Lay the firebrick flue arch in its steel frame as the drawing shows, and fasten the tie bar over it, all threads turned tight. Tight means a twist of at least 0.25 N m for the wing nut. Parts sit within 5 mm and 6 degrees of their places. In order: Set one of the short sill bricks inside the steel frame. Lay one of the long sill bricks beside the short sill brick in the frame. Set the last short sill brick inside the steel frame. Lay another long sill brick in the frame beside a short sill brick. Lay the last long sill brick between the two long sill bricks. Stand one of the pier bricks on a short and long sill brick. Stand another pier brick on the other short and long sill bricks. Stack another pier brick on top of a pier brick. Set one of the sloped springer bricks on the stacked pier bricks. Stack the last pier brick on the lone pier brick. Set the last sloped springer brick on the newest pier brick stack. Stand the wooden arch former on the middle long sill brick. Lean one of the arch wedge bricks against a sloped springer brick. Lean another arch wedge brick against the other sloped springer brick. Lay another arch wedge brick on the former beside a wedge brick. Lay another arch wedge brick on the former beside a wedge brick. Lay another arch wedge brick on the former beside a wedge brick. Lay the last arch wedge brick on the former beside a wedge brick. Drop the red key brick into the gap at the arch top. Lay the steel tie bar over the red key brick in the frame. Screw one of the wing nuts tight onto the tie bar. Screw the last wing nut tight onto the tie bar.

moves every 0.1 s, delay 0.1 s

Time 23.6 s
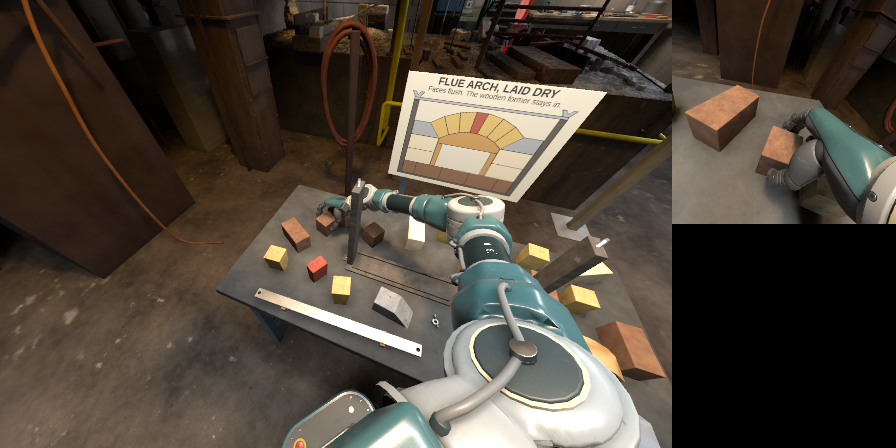C548 R491660393465593486433485573056t515510624i524581626m506581625r490540566l479539560e568582324

Rt501517499i499494500m500494499r500500498l500500499
Rt502532494i499488498m499488496r500500497l500500497
Rt504542489i499481497m499481494r500500497
R499498499i499480496r500500497l501500497
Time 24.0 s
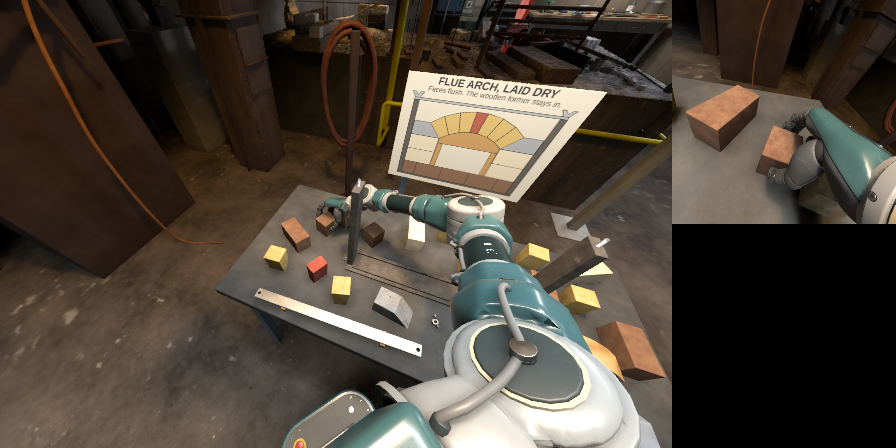C548 R491660393465593486433485573052t515513624i523580625m506580625r490540564l479539558e568582324

R499489500500502500500t504541488i498478496m500479494r500500497
R500478502500504500500r500500497l501501498
R502463505501506500500i498479496r500500497l500500498
R503452507501508500500
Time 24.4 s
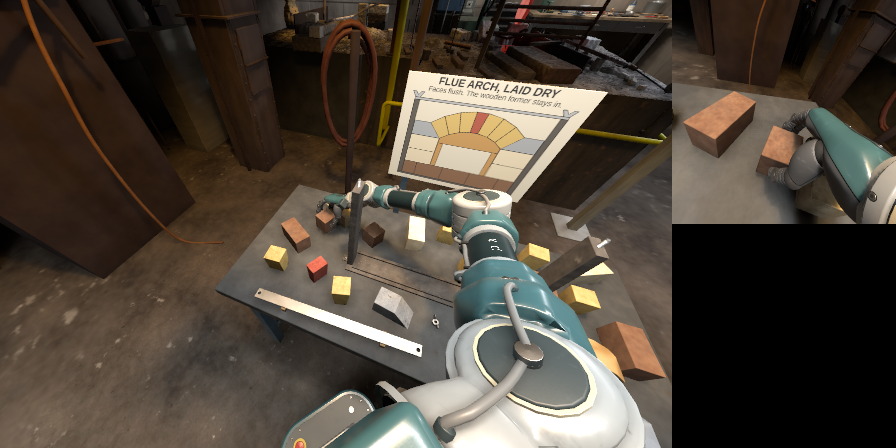C548 R491652394465593488437486576051t515513625i523579625m507579625r490540560l479540555e571576324

R505442510500510501500r500501497l500500498e512457504
R508437511500512500500
R513435511500514500500
R518436509500515500500r499501498l500501499
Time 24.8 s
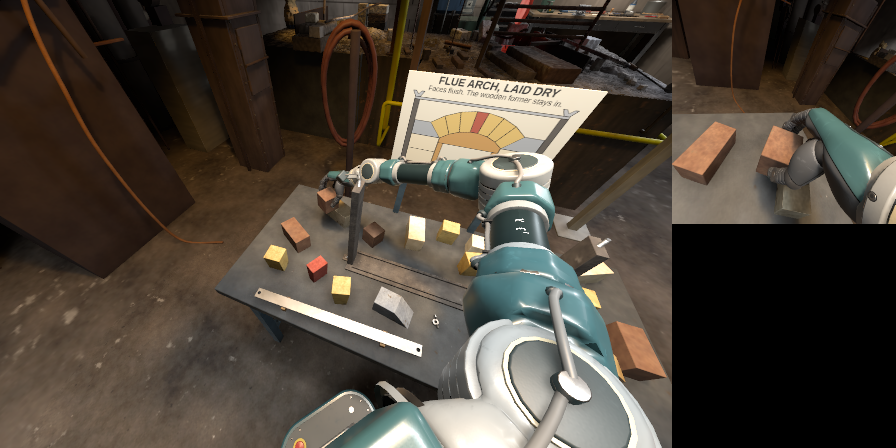C548 R494630399464593494448485584051t516513625i523579625m507579625r490541558l479540553e575560325

R529442504499517500500
R539451498499518500500
R550469489500519500500r500502499l500501499
R556488480500519500500
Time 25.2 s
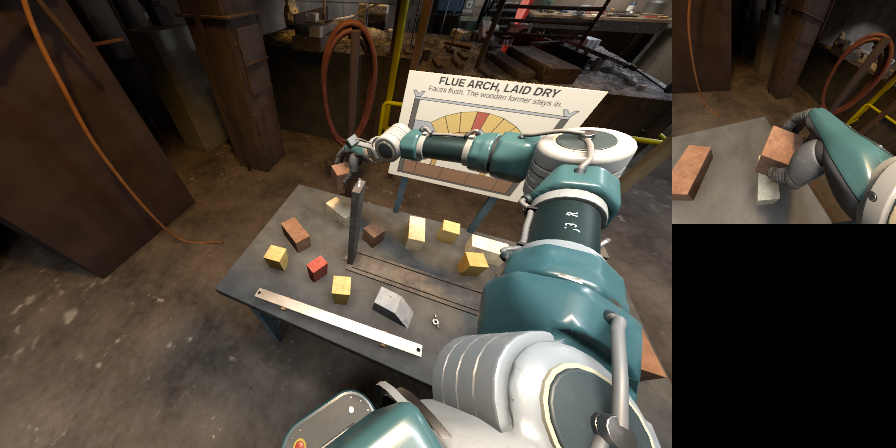C548 R508608401464593503472485595051t516513625i523579625m507579625r490541556l478541552e586547318

R556506472500519500500
R550518466500518500500
R540530459499518500500
R528537455499518500500
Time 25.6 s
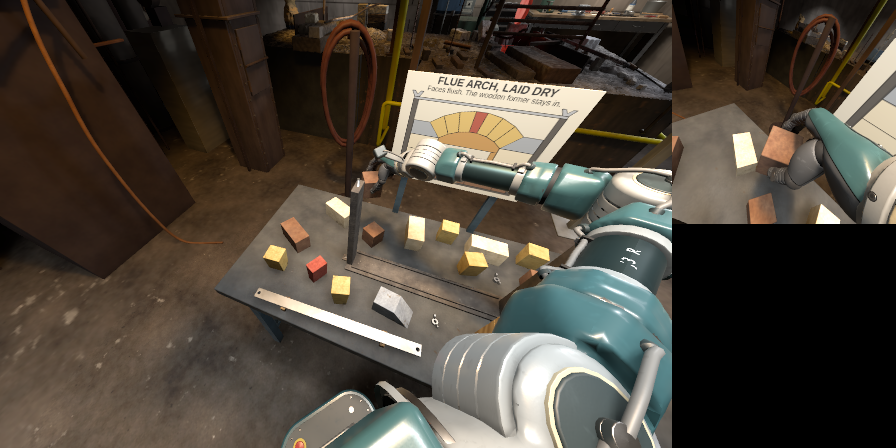C548 R531612390466593514499485599051t516513625i523579625m507579625r490543556l478542551e602552301

R513541452499517500500
R500543451500516500500
R488543452500515499500
R480542454500514500500
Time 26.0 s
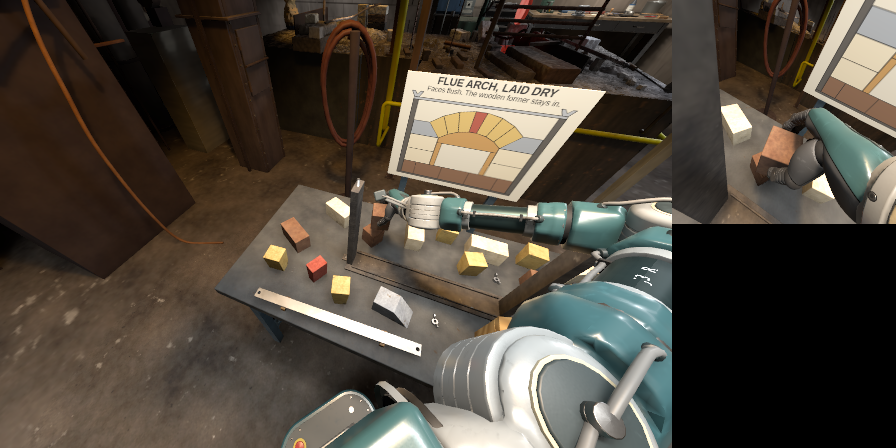C548 R536630370471593522524485596051t516513625i523579625m507579625r490543556l478542551e608556292

R478539461500512500500
R479535469500510500500e473514533
R484529479500507500500
R491523486499505500500
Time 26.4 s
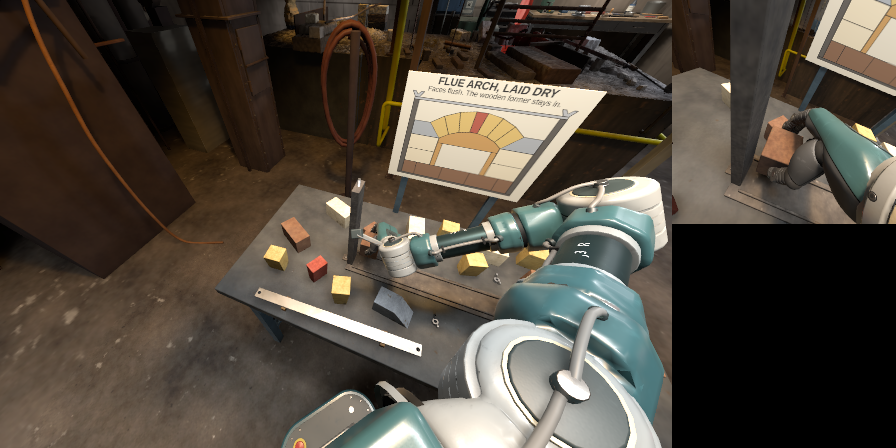C548 R528646355475593528540484590051t516513625i523579625m507579625r490543556l478542551e599559306

R496511494
R498503497
hold
hold
R497504500499500500500
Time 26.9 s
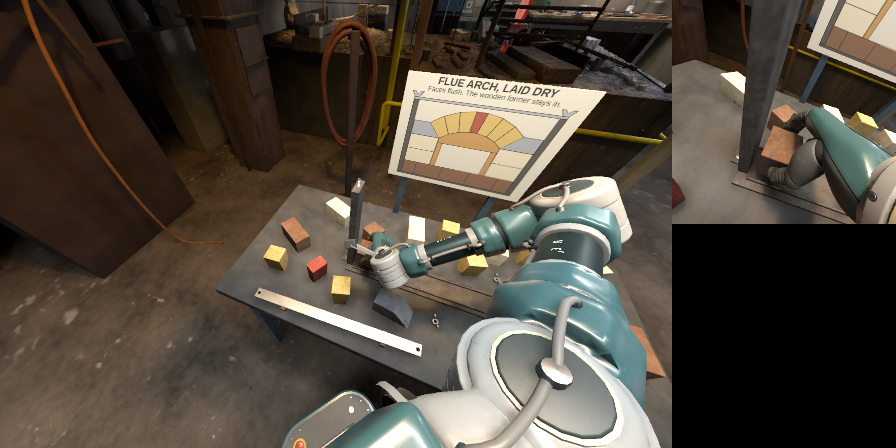C548 R526650353476593528542484589051t516513625i523579625m507579625r490543556l478542551e594562311

R495508501498500500500
R494510501
R495509500499500500500
R497508500
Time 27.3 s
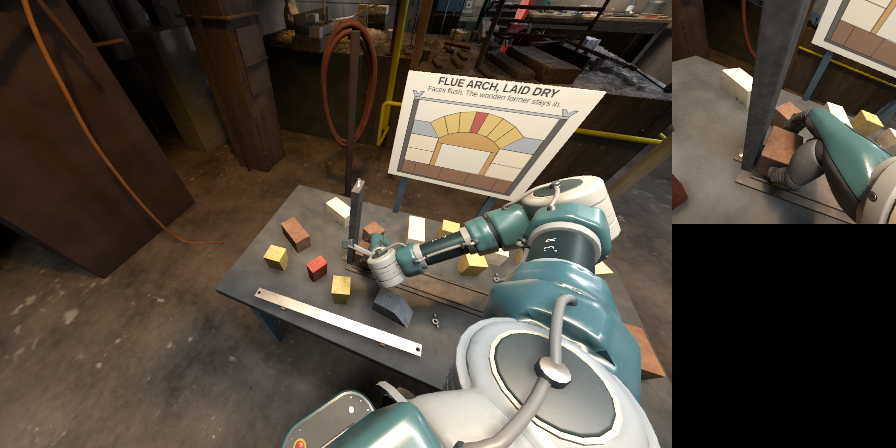C548 R524653354476593526542486590051t516513625i523579625m507579625r490543556l478542551e592564313

R498505500
R498504499
R498503498
hold
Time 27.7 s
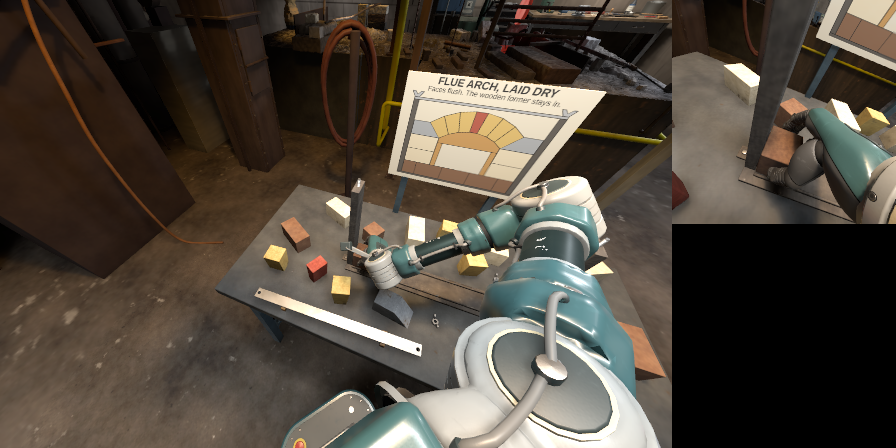C548 R523657354476594526542486590051t516513625i523579625m507579625r490543556l478542551e590565314

R500499499
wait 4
R500500499
hold
hold
Rt501522496i500489499m499490498
Rt500499500i500499500m500499500
Ri500501500m500501500
Rt500499500i499502500m500502500
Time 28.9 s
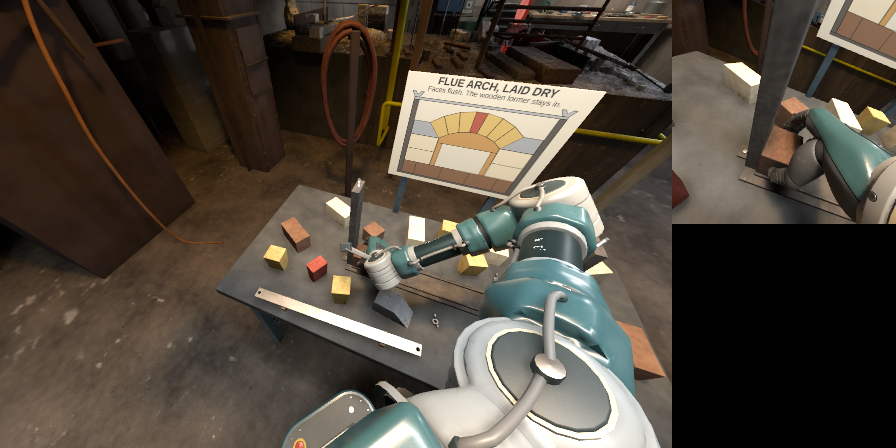C548 R523657354476594526542486590054t516511625i524580625m506580625r490543556l478542551e590566314

Rt500499500i500502500m500502500
R499499499t500498500i500503500m500502500
R499498499t500492499i500508500m500508500r500498504l500499503
R499495499t500489499i500513500m500513500r500499504
R500487499t499490500i500512500m500512500r500498507l501498506
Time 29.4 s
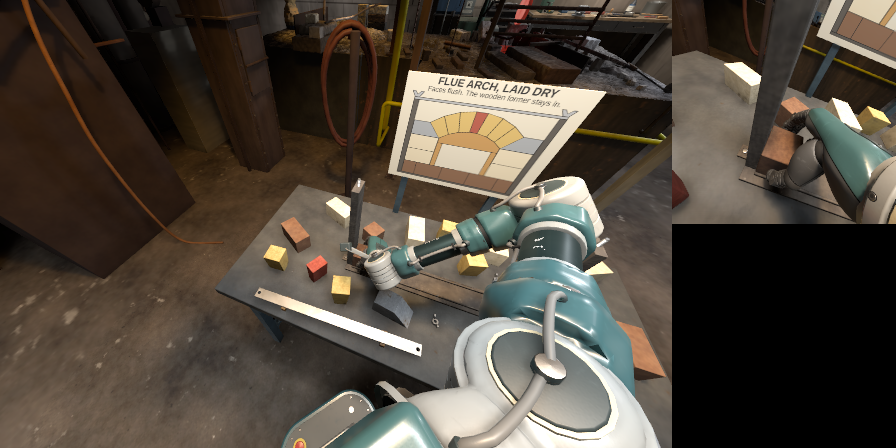C548 R523657354476594526542486590062t516508624i523585625m507584625r490542557l478541552e590566314

R500477499i500506500m500506500
R500465499t500499500i500501500m500501500r500500503l500500503
R501454499i500499500r500500502l500500502
R502444499t500501500r500500502l500500502
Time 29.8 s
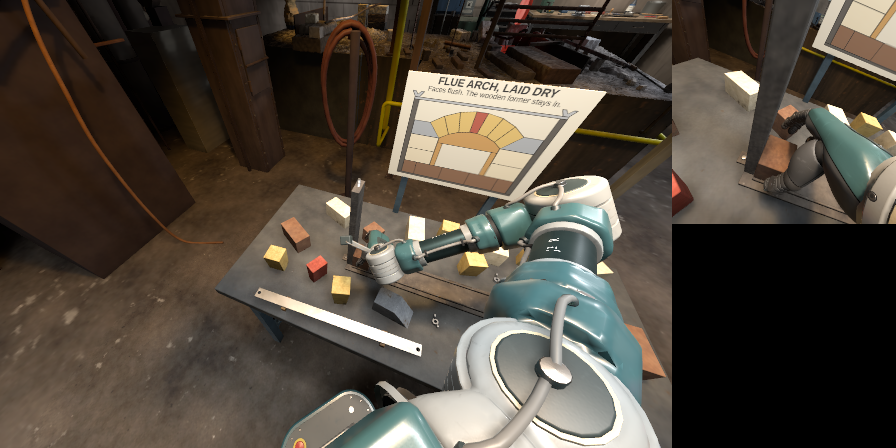C548 R523648354476594526542486590083t515498624i524596625m507595625r490541563l479539557e594562311

R502438498
R502436498r500500502
R502436499
R502436500
